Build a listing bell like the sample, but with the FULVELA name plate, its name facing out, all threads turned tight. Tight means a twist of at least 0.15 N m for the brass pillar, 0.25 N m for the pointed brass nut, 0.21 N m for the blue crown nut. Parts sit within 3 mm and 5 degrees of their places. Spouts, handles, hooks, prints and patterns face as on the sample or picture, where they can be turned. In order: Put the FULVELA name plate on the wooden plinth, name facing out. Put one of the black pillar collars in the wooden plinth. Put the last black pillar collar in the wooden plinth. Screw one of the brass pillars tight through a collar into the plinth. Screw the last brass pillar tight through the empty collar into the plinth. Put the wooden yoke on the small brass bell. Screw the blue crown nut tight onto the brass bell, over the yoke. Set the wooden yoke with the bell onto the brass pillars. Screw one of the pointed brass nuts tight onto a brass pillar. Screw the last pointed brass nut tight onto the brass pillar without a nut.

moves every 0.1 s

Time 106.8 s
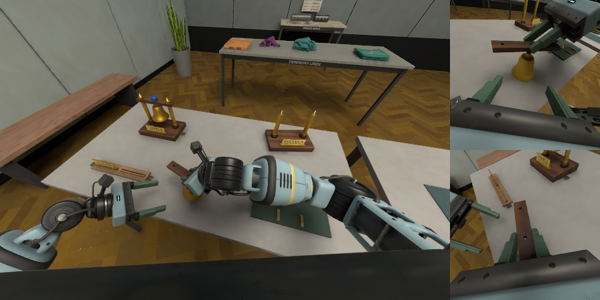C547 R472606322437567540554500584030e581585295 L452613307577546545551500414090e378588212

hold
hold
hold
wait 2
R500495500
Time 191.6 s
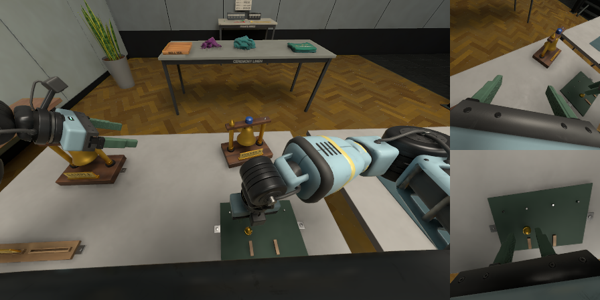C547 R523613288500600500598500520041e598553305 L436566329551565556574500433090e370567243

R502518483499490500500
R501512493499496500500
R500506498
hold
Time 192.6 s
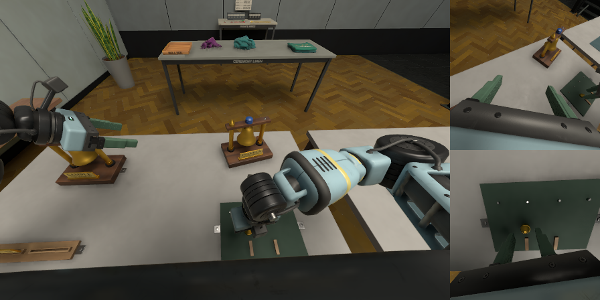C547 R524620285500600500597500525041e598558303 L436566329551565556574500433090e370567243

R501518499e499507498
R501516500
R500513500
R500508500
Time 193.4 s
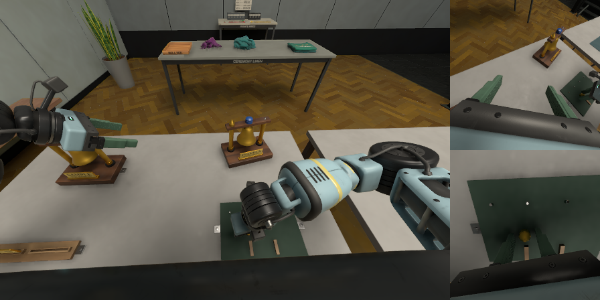C547 R524628284501600500597499525034e598561302 L436566329551565556574500433090e370567243

R500500500500500500500
hold
hold
hold
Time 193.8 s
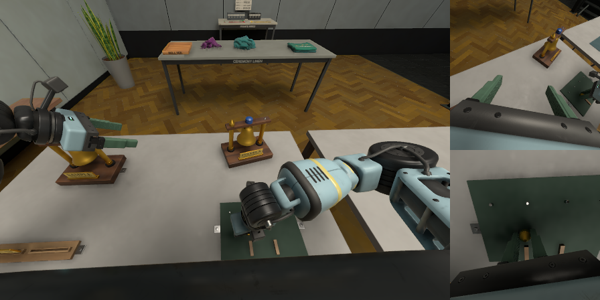C547 R524628284501600500597499525023e598561302 L436566329551565556574500433090e370567243

R500491500
R500481502500499500500
R502472510500491500500
R505467520500482500500e508470503
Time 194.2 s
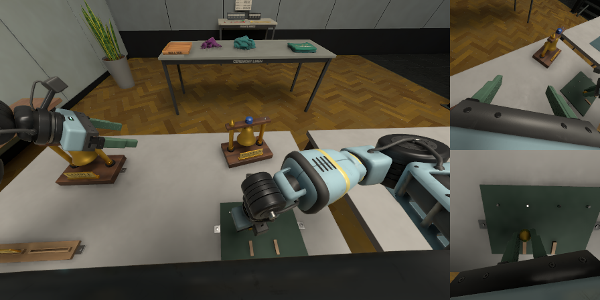C547 R525619288501600500594499535023e599557303 L436566329551565556574500433090e370567243

R507467532500472500500e511461502
R509471541499464500500e512465499
R510475544499460500500e512474497
R510478545500460500500e509481497
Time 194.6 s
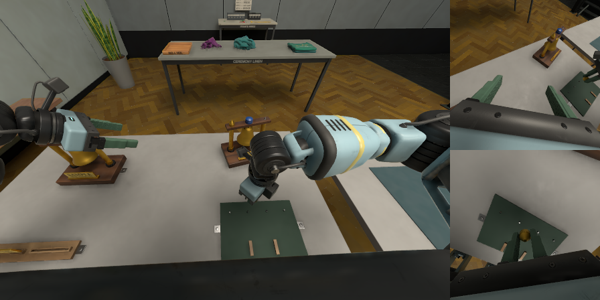C547 R528607305500600499563500578023e604543303 L436566330551565556574500433090e370568243

R510480545501460500500e506485498
R510481545500460500500e503487499
R510481545500459500500
R510480545500459500500
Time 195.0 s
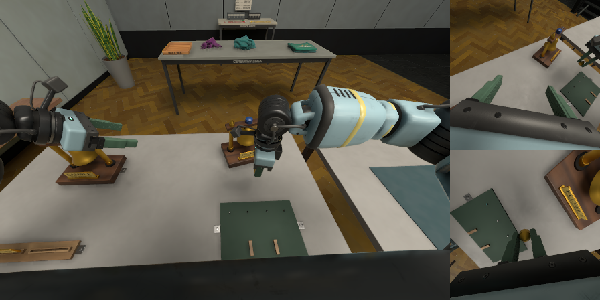C547 R532598325500600499508501600023e606537303 L436566329551565556574500433090e370567243

R510481545500459500500
R510481545501459500500
R510482544501459500500
R510481544501460500500e485487506
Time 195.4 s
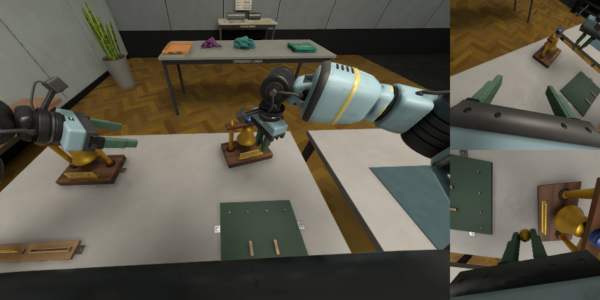C547 R536591345500600499449501586023e602534304 L436566329551565556574500433090e370567243

R509481544501460500500e483486506
R509481543501461500500e480491507
R510483542500462499500e475493508
R510483541500463499500
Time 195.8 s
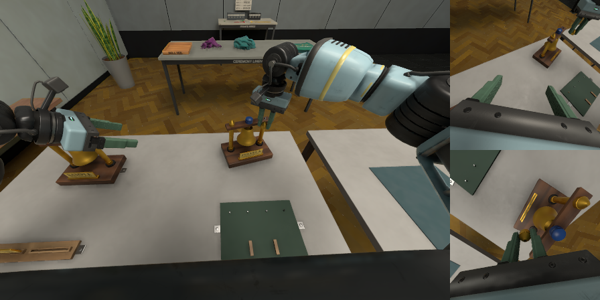C547 R540583364500600499411501545023e593530307 L436566330551565556574500433090e370568243

R509485539501464500500
R508487535501468500500
R507490532501472500500
R506495524501478499500
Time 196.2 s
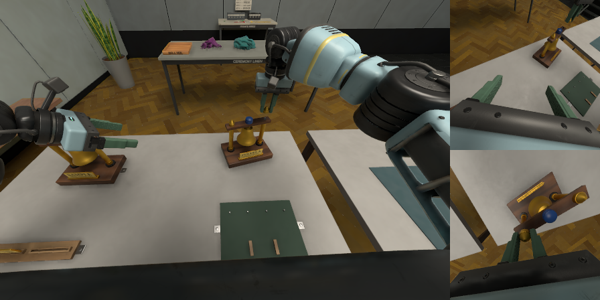C547 R543577379500600499400500501023e578528310 L436566330551565556574500433090e370568243

R504500516501484499500
R502502509
R501502504500497500500
hold
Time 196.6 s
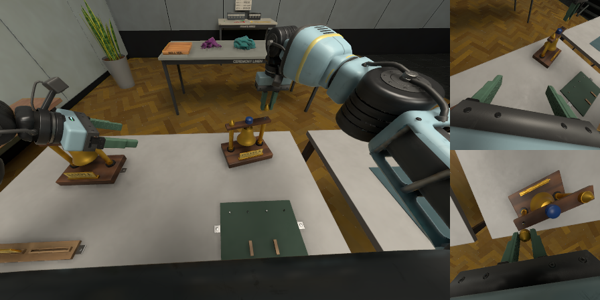C547 R544578382500600500401500490023e570529310 L436566330551565556574500433090e370568243

hold
hold
hold
R500507496
R501514492500500499500
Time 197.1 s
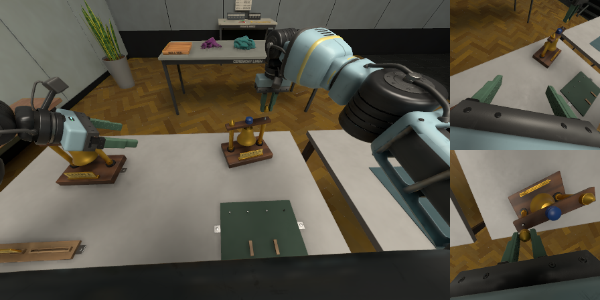C547 R544580381501600500401501490023e572529310 L436566330551565556574500433090e370568243

R502517493
R501515496
R499511499
R499507500
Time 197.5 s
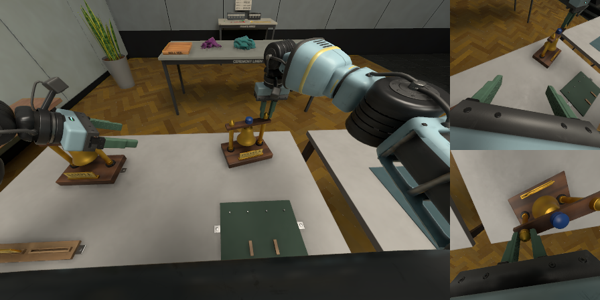C547 R544586380501600500401501490023e577532310 L436566330551565556574500433090e370568243

R500504500
hold
hold
hold
hold
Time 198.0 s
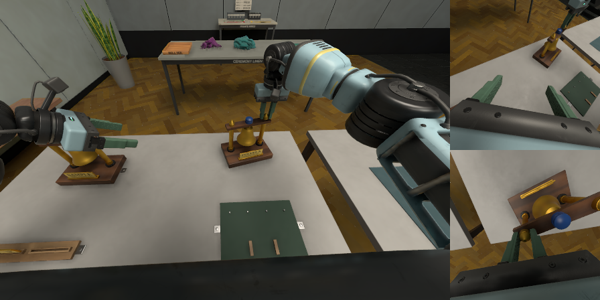C547 R544587380501600500401501490023e577533310 L436566330551565556574500433090e370568243

hold
R499500499
R499501499
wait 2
R499501499500523500507
R499501499500546500500
R499501499500555500500
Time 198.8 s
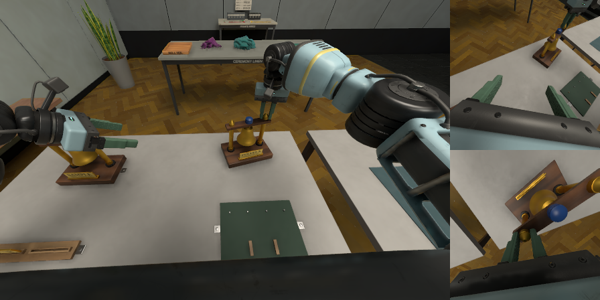C547 R544587380501600500403501523023e577533310 L436566330551565556574500433090e370568243

R499501499500556500500
R499501499500556500500
R499501499500555500500
R499501499500556500500
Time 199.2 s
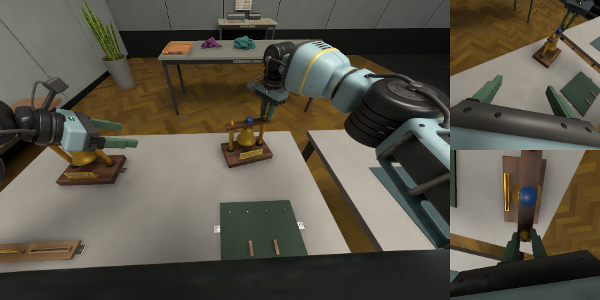C547 R544587380501600500451501587023e576533310 L436566330551565556574500433090e370568243

R499501499501556500500
R499501499501556500500
R499501499500556500500
R499501499500556500500
